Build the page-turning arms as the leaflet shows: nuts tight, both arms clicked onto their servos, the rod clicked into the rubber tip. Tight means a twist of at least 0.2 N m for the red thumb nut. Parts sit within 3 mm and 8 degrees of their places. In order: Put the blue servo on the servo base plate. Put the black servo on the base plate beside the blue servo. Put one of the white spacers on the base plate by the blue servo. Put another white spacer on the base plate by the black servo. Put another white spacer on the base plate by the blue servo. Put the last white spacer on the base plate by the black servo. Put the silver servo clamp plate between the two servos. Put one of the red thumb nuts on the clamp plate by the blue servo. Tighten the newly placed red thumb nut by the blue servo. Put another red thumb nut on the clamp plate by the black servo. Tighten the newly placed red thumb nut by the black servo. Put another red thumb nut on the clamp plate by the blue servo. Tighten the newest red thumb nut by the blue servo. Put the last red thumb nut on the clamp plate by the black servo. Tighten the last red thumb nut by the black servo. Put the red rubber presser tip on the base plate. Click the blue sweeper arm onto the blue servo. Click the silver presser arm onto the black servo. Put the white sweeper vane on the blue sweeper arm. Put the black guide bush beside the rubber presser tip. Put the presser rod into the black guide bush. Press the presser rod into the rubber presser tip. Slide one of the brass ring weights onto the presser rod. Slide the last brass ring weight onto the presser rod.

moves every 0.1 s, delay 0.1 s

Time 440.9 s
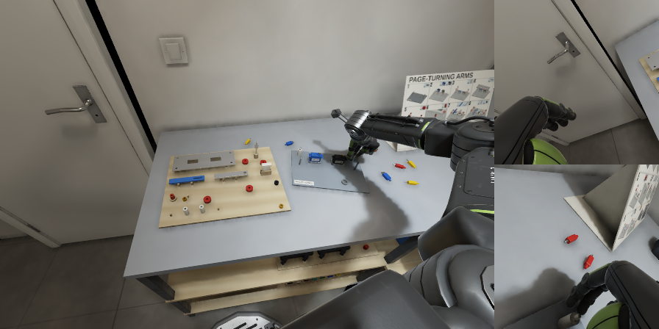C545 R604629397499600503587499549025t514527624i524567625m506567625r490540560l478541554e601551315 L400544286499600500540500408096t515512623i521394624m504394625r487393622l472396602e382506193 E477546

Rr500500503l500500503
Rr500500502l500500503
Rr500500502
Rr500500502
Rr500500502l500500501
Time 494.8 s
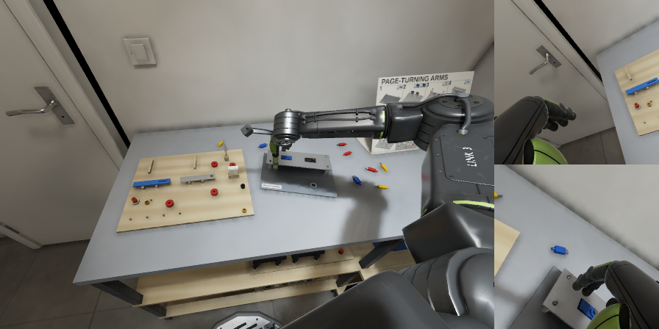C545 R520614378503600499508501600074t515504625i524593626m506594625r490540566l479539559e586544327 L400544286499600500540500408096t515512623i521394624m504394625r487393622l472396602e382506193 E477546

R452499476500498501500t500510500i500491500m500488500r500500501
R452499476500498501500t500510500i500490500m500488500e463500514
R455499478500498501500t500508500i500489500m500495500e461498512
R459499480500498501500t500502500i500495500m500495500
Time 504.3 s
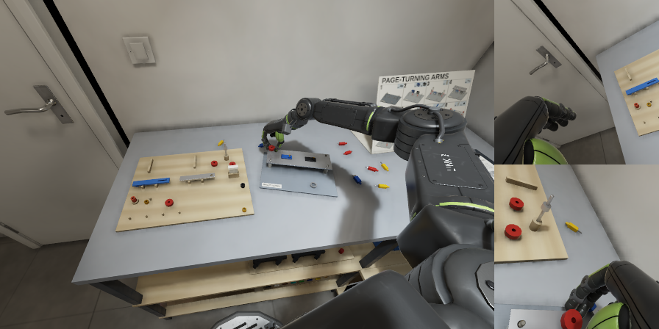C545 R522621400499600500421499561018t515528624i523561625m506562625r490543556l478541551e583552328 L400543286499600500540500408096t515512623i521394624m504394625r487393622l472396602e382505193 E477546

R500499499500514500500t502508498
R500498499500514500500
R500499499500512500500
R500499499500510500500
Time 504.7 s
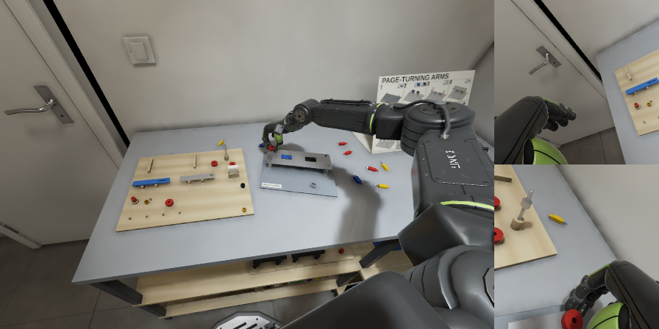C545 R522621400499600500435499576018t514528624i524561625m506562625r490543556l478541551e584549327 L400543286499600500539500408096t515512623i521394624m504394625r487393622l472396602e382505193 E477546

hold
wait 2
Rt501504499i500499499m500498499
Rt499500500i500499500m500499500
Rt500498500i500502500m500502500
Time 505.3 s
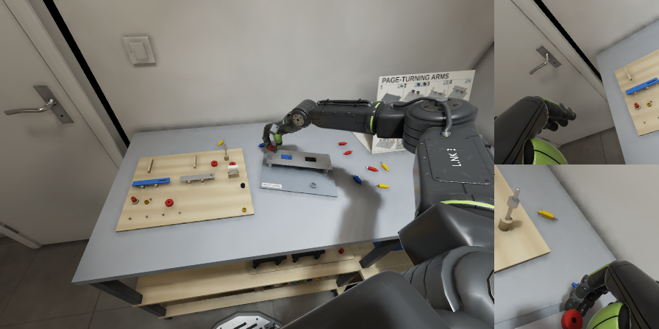C545 R522621400499600500442499581020t514527624i524562625m506563625r490543556l478541551e584548327 L400543286499600500539500408096t515512623i521394624m504394625r487393622l472396602e382505192 E477546

Rt500496500i500504500m500504500
Rt501491500i500513500m500512500r500499502l500499501
Ri500511500r500497504l501498505
Rt501496500m500507500r500499505l500499504
Rr500499503l501498504
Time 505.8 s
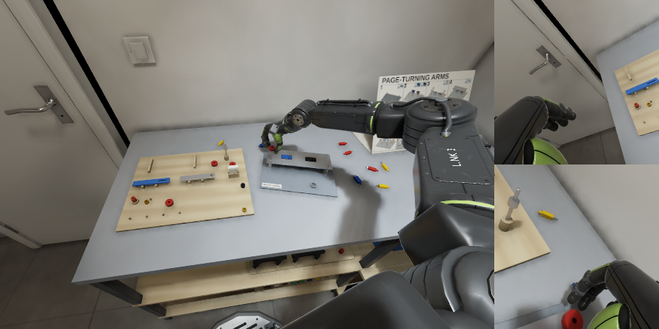C545 R522621400499600500442499581039t514519624i524573625m506574626r490541559l478540553e584548328 L400543286499600500539500408096t515512623i521394624m504394625r487393622l472396602e382505192 E477546

Rr500500502l501499504
Rr500500502l501499504
Rr500500502l500501503
Rr500500502l500500501
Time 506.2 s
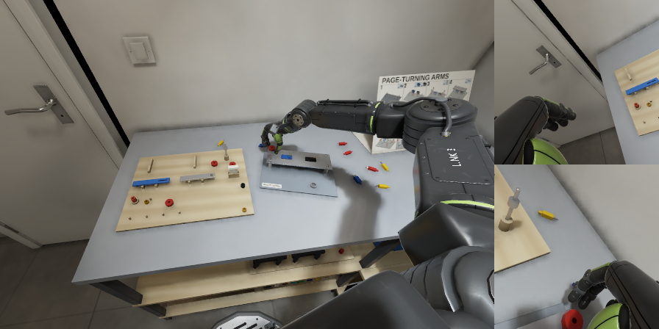C545 R522621400499600500442499581040t515519624i524574625m506574625r490541562l479539558e584548328 L400543286499600500539500408096t515512623i521394624m504394625r487393622l472396602e382505192 E477546

Rr500500502l500500501
R498498502r500500502
R494498509r500500502
R490499509e486499508
R488499503t500501500r500499501
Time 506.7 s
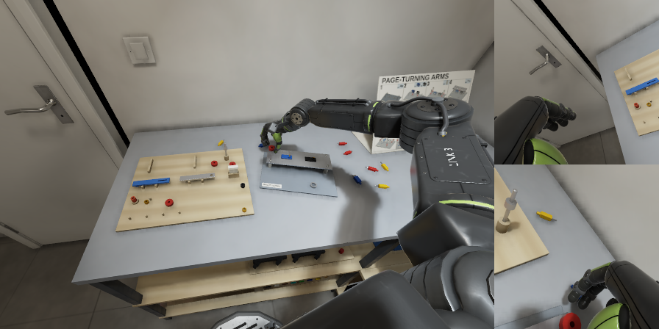C545 R520621402499600500442499581040t515519624i524574625m506574625r490541565l479539559e582548329 L400543286499600500539500408096t515512623i521394624m504394625r487393622l472396602e382505193 E477546

R488498501t501505500
R488498503t502509500
R489498507t502511500
R493498511t500514499
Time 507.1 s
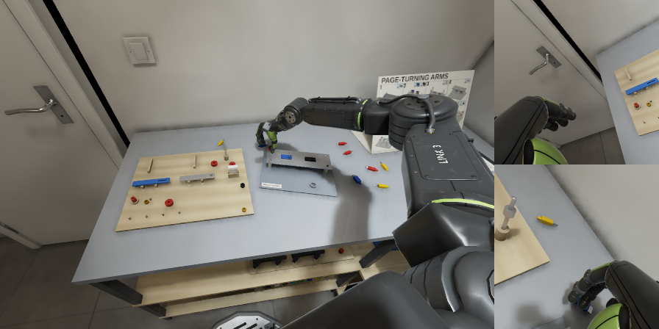C545 R516621403499600499442500581048t515511625i524574625m506574625r490540566l479539560e577548331 L400543286499600500539500408096t515512623i521394624m504394625r487393622l472396602e382505193 E477546

R499499512t498513499
R505499511t496510498
R509499508t496504499
R511498504t498498500
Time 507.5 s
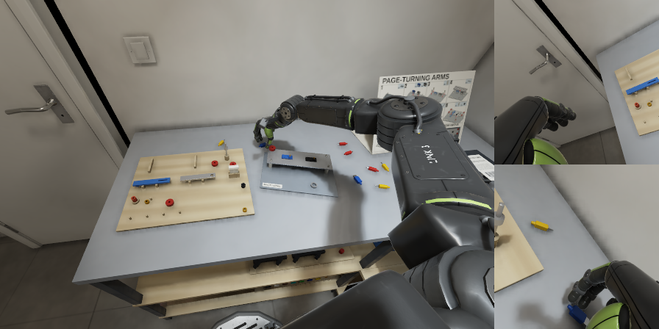C545 R515621408499600500442500581033t516526624i524574625m506574625r490540566l479539560e574550332 L400543286499600500540500408096t515512623i521394624m504394625r487393622l472396602e383505192 E477546

R512498500t499495501
R511499495t500493501
R509500491t500492501
R507500488t501489501
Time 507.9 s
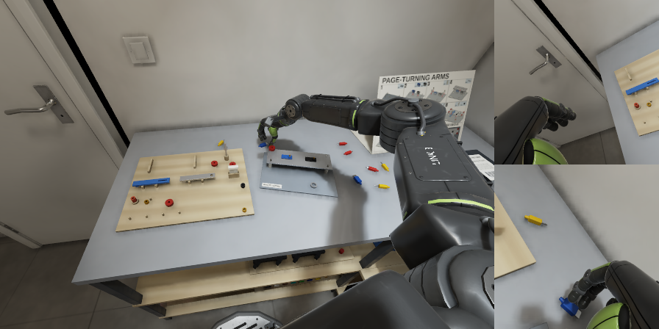C545 R519621409499600500442499581030t514529623i524574625m506574625r490540566l479539560e576550331 L400543286499600500540500408096t515512623i521394624m504394625r487393622l472396602e382505192 E477546

R502501486t502486502
R497501485t504485502
R491500486t507486502
R487499491t510493501e496494503
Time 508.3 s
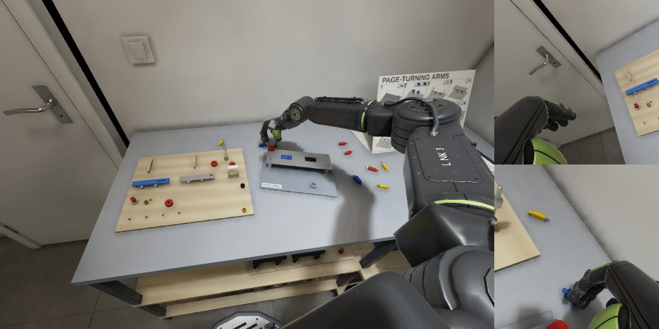C545 R521621405499600500442499581040t509519624i524574625m506574625r490540566l479539560e580549329 L400543286499600500539500408096t515512623i521394624m504394625r487393622l472396602e382505192 E477546

R486499497500501500500t508499500
R487498503t504502500
R491499506t501505500
R496499509t499506500
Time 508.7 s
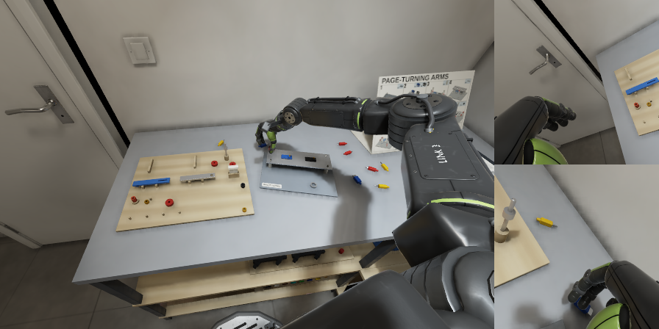C545 R516621404499600500442499582047t519512625i524574625m506574625r490540566l479539560e577548331 L400543286499600500540500408096t515512623i521394624m504394625r487393622l472396602e382505193 E477546

R500499510t497507500
R505499510t495507499
R509499508t493507499
R513500505t492504499
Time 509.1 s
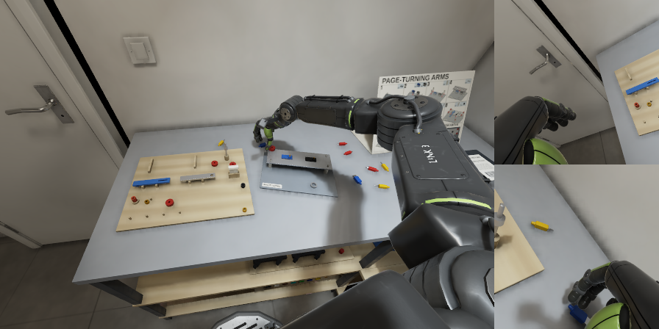C545 R514621408499600500442499582041t522518625i524574625m506574625r490540566l479539560e574549332 L400543286499600500540500408096t515512623i521394624m504394625r487393622l472396602e383505193 E477546

R515501501t492500500
R515501496t492497500
R512501491t494494501
R509501488t496491501
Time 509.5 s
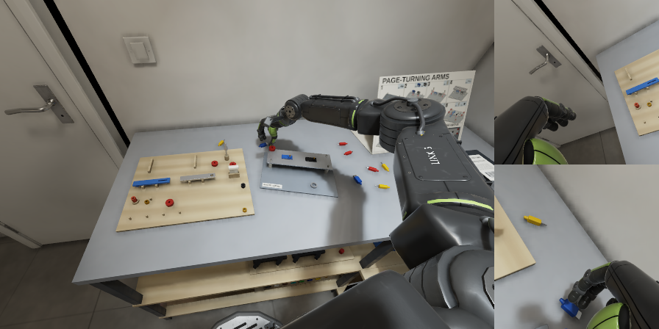C545 R519621409499600500443499582031t514528623i524574625m506574625r490540566l479539560e576550331 L400543286499600500539500408096t515512623i521394624m504394625r487393622l472396602e383505192 E477546

R503501486t499489502
R497500486t502488502
R491500488t505490501
R488499491t508494501
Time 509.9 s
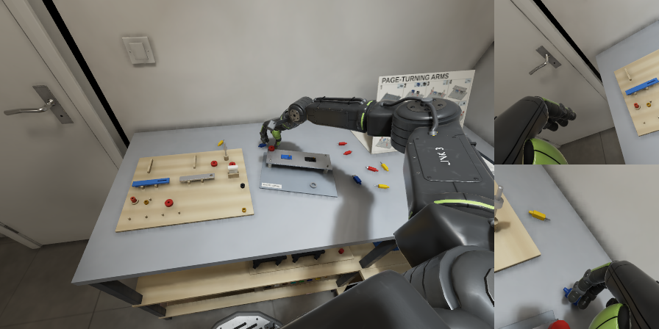C545 R520621405499600500442499582039t507520624i524574625m506574625r490540566l479539560e580549329 L400543286499600500539500408096t515512623i521394624m504394625r487393622l472396602e382505192 E477546

R486499496t510499501
R486498501t510503500e489497506
R489498506t508508500
R493498510t505511499
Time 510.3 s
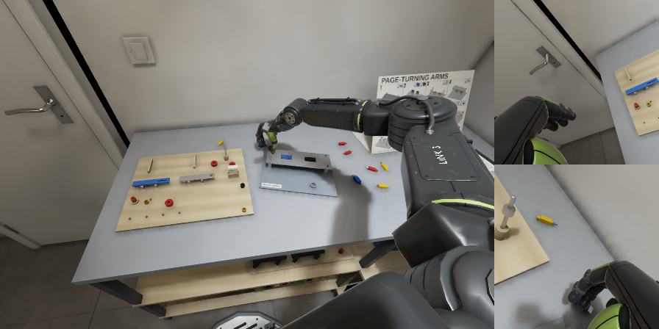C545 R516622403499600500442500582050t515509625i524574625m506574625r490540566l479539560e577548331 L400543286499600500540500408096t515512623i521394624m504394625r487393622l472396602e382505193 E477546

R498499511t501512499
R504498511t498511499
R508498508t496509499
R512500504t494505500
